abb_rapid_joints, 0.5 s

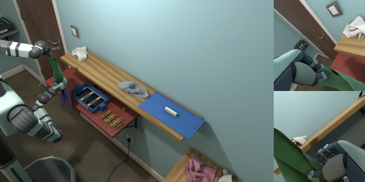R joints 22 1 105 127 -74 37 -121, 438 85 1100, 57 82 0, 82 -57 1, 31, tips 12 17 104, 17 62 105, 3 61 105, -11 62 102. L joints 170 -11 41 97 77 -48 45, 441 133 1257, 18 4 -98, -34 -94 -10, 0, tips 12 -32 105, 18 -42 105, 3 -37 105, -11 -39 102. Torso joints 771. Base. Camera -49 -1132 2116, 53 50 -69, 69 -72 1
T_ROB_R: MoveAbsJ [22.1,1.1,105.1,127.2,-74.2,37.0,-120.6], vmax, fine, tool0;
T_ROB_R: g_MoveTo 31.5;
T_ROB_R: Set_thumb [12.3,17.3,104.3];
T_ROB_R: Set_index [17.5,61.5,105.1];
T_ROB_R: Set_middle [3.2,61.1,105.0];
T_ROB_R: Set_ring [-10.7,62.3,102.4];
T_ROB_L: MoveAbsJ [169.6,-10.9,40.6,97.2,77.4,-47.6,45.5], vmax, fine, tool0;
T_ROB_L: g_MoveTo 0.0;
T_ROB_L: Set_thumb [12.4,-31.9,104.8];
T_ROB_L: Set_index [18.3,-41.6,105.4];
T_ROB_L: Set_middle [3.4,-37.5,104.9];
T_ROB_L: Set_ring [-10.6,-38.6,102.4];
Set_torso [770.6];
Set_base [0.0,0.0,0.0];

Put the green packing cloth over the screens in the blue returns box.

T_ROB_R: MoveAbsJ [20.4,3.0,108.9,124.6,-66.8,36.6,-114.2], vmax, fine, tool0;
T_ROB_R: g_MoveTo 32.1;
T_ROB_R: Set_thumb [12.4,16.7,103.8];
T_ROB_R: Set_middle [3.1,61.1,105.0];
T_ROB_R: Set_ring [-10.7,62.4,102.4];
T_ROB_L: MoveAbsJ [169.6,-10.8,40.7,97.3,77.4,-47.6,45.6], vmax, fine, tool0;
T_ROB_L: Set_thumb [17.7,-66.4,85.5];
T_ROB_L: Set_index [15.0,-21.5,94.6];
T_ROB_L: Set_middle [4.9,-27.7,98.6];
T_ROB_L: Set_ring [-10.6,-38.5,102.4];
Set_base [0.0,0.1,0.0];
